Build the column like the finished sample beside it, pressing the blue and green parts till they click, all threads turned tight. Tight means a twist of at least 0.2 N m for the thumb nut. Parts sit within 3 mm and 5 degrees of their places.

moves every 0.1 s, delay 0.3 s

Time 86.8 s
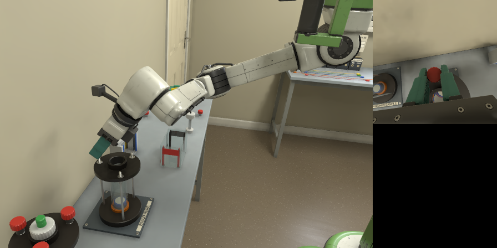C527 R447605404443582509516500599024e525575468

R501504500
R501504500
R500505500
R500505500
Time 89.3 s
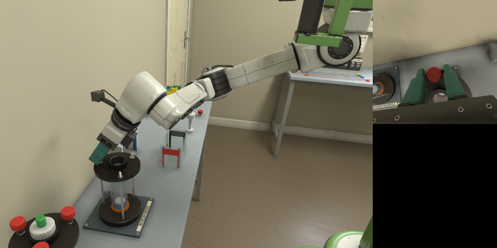C527 R447607404450586509522503597033e525575466

R501499500488526481500
R501499500491521481488
R501500500494511481500
R501500500496509485500
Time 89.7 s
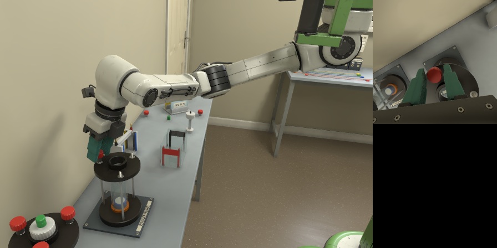C527 R447607403475597504551509585033e523570459

R501499500498518492500
R500499501500533498500
R500500500500548500500
R500500500501557500500
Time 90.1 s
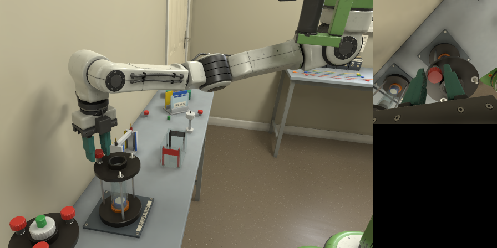C527 R448607403501600500573500569026e521559445

R500500500501560500496
R500500500500561500500e501503495
R500500500500561500500
R500500501500561500500
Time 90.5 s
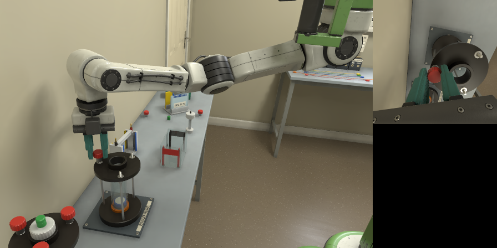C527 R448607403501600500600499499025e523561442

R500500500500561500500
R500500500500561500500
R500500500500560500500
R500500500500560500500
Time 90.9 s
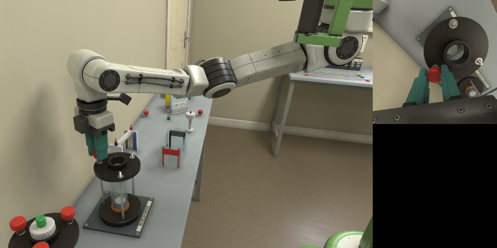C527 R447607403500600500563499422025e524562440

R500500500500561500500
R500500500500561500500
R500500500500561500500e501500494
R500500500500561500500
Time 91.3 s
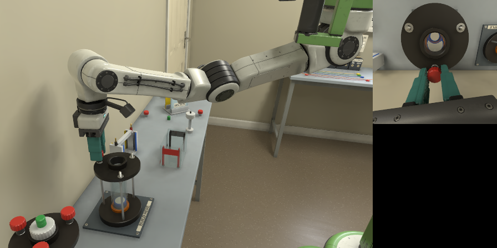C527 R447607403500600500480500402025e525563436

R500500500500561500500
R500500500500560499500
R500500500500560500500
R500500500500554500510
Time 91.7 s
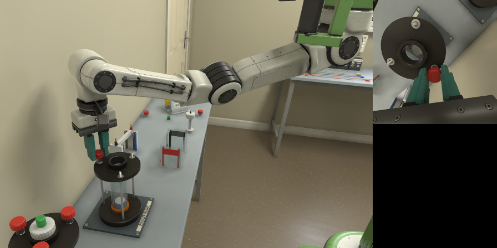C527 R447607403500600500412500453025e526563433

R500500500500543500507
R500500500500521500500
R500500500500495500500
R500500500500470500500
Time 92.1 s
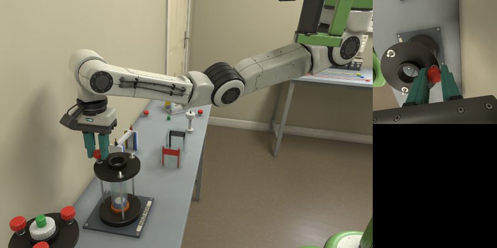C527 R448607403501600500404501527025e527562429

R500500500500453500500
R500499500500444500500e497501511
R500499500500441500500
R500499500500441500500
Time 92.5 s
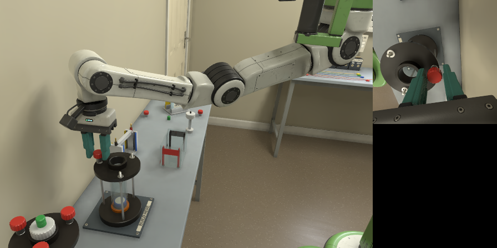C527 R447607403500600500400500504032e527563430

R501499500499441500500
R501499500499441500500
R500500501500441500500
R500500499500441500500
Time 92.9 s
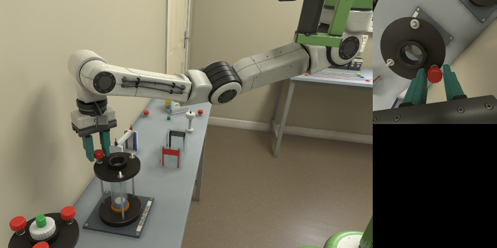C527 R447607403500600500439500421032e525563435

R500499500500441500500
R500499501500441500500
R500500500500440500500
R501500500500440500500
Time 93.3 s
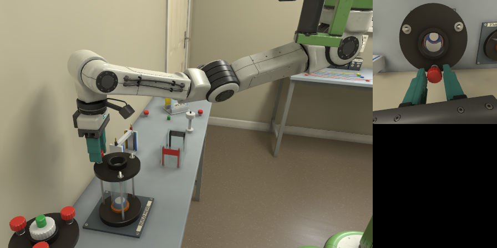C527 R447607403500600500509500400032e525563437

R501499500500441500500e497496511
R500499500500441500500
R500500501500441500500
R500500500500447500490
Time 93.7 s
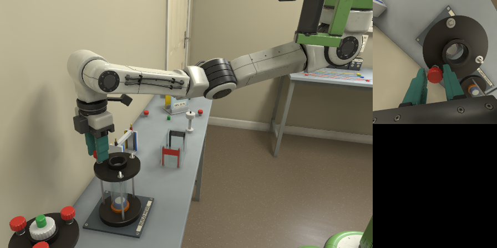C527 R448607403500600500587500451032e523562441

R500500500500459500500
hold
R500499500499506500500
R500499500500530500500
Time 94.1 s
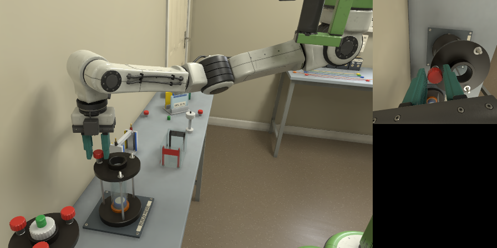C527 R447607403501600500597499523032e522560443

R500499499500547500500
R500499499500556500500
R500499500500559500496
R500499500500560500500
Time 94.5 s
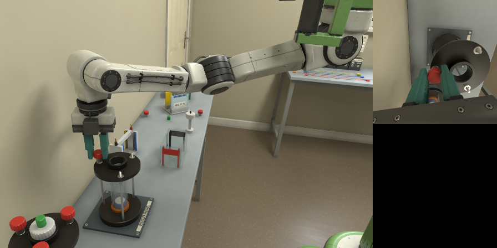C527 R448607404501600500600499490025e523561442

R500499500500560500500e501502495
R500499500500560500500
R500499500500560500500
R500499500500560500500
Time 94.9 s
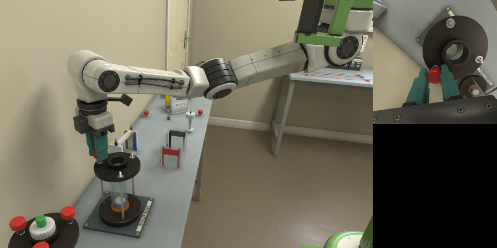C527 R448607403501600500558500419025e524562439

R500499500500560500500
R499499500500560500500
R500499500500559500500
R500499500500559500500
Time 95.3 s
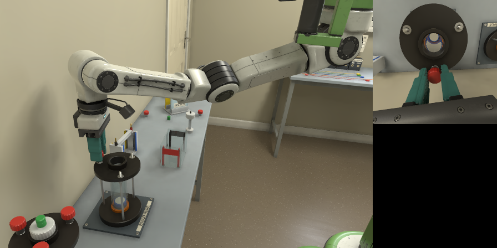C527 R448608403500600500476500403025e525564436

R500499501500559500500
R500499501500560500500e500497494
R500499501500560499500
R500499501500553499510
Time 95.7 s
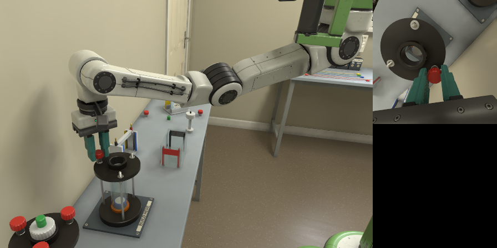C527 R448608403500600500411500454025e526564432

R500499500500541500507
R500499501500526500500
R500499501500512500500
hold
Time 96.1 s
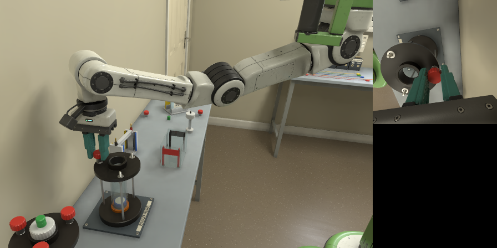C527 R448608403500600500402500521025e527563430

hold
hold
hold
hold
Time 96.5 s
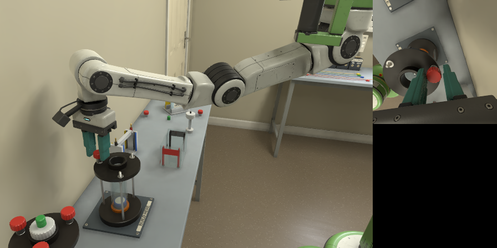C527 R447607404500600500407500537032e527563430

R501500499500488500500
R501500499501474500500
R501500500501459500500
R500499500500448500500
R500499500499442500500e497503510
R500499500500441500500
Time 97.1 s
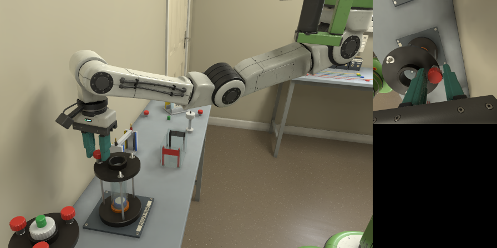C527 R448608403500600500401500513032e527563430

R501500500500441500500
R500499500500441500500
R500500501500441500500
R500499501500441500500
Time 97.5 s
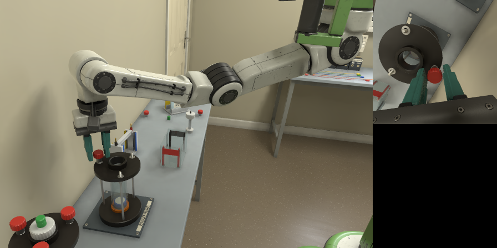C527 R448607403500600500423500436032e526564434

R500499500500441500500e496497510
R500499500500441500500
R500500500500441500500
R501500500500441500500
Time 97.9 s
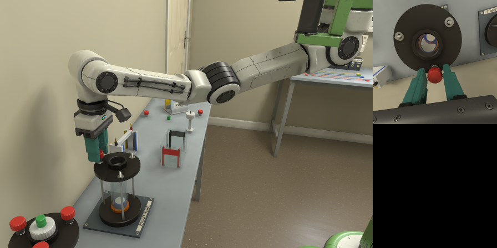C527 R448607403500600500499500400032e525563437

R501499500500441500500
R500499500500441500500
R500499500500441500500
R500500500500443500490
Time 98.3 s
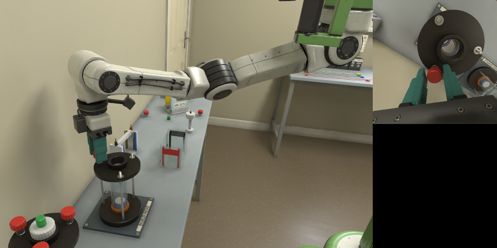C527 R448608403500600500575500433032e523563441

R500499500500452500500e497494508
R500499500500467500500
R500500500500493500500
R501500500500518500500
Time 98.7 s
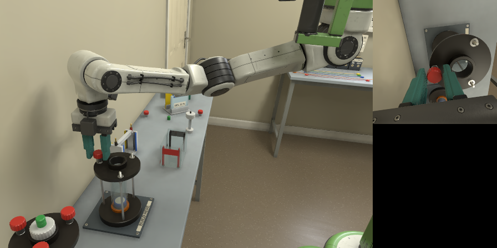C527 R448608403500600500599500510032e522561443

R501500500500540500500
R501500500500553500496
R501500500500558500500
R501500500500559500500
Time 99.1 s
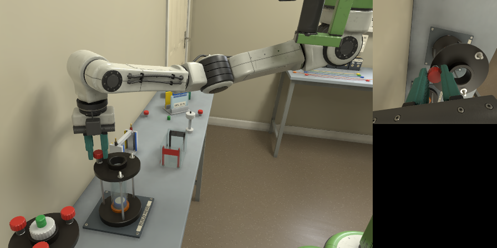C527 R448607403500600500600500510025e522561443

R501500500500560500500
R501500500500560500500
R501500500500559500500
R501500500500559500500e502502494
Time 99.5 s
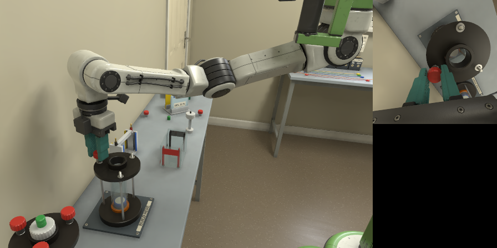C527 R448607403500600500581500441025e523562441

R501500500500560500500
R501500500500560500500
R501500499500559500500
R501500499500559500500
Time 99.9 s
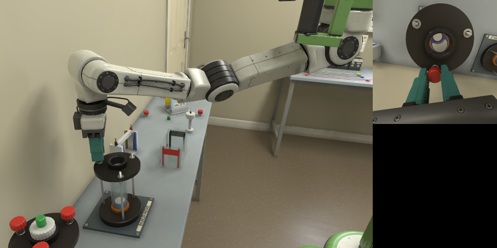C527 R447607403500600500509500400025e524563437

R501500499500559500500
R501500500500559500500
R501500500500559500500
R501500500500558500510e501500496
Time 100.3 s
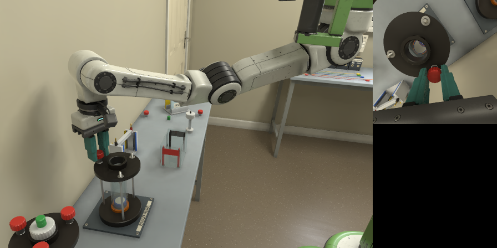C527 R448607403500600500423500437025e526563433

R501500499500548500507
R500500499500533500500
R500500499500507500500
R500500500500482500500
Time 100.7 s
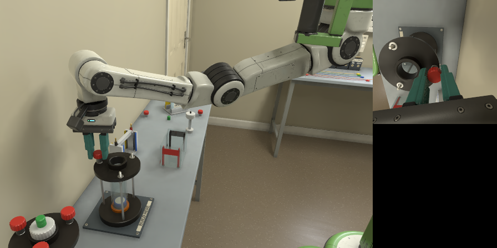C527 R448608403500600500400500505025e527563431

R500500501500460500500
R501500500499447500500
R500499500499442500500
R500499500500441500500
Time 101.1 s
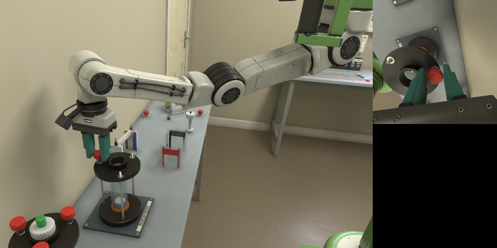C527 R448608403500600500401500514032e527563431

R500499500500441500500
R500499500500441500500
R500499500500441500500e497499512
R501500501500441500500
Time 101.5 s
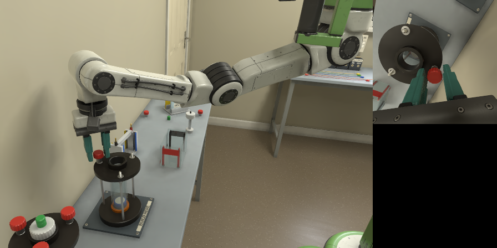C527 R448608403500600500424500436032e526563433

R501500501500441500500
R500499500500441500500
R500499499500441500500
R500499500500441500500
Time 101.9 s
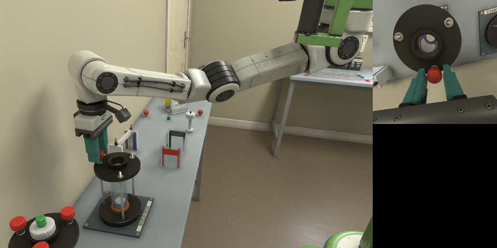C527 R448608403500600500499500400032e524563438

R500500500500441500500
R500500500500441500500
R501500500500441499500
R501499500500443499490
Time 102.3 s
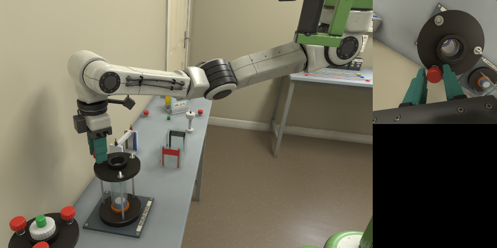C527 R448608403500600500567500426032e524563440

R500499500500453500500
R500500501500467500500
R500500500500493500500
R500499500500518500500
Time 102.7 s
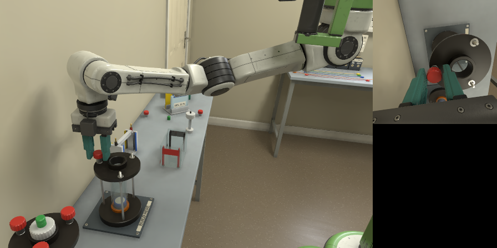C527 R448608403501600500600499501032e523561442

R500499500500539500500e502501499
R500499500500552500500
R501499500500558500496
R501499500500560501500
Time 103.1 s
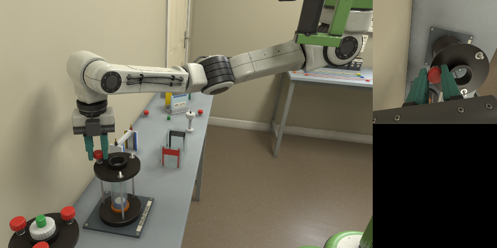C527 R448608403501600500600499510025e522561443

R501499500500560500500
R501499500500559500500
R501499500500559500500
R501499500500559500500
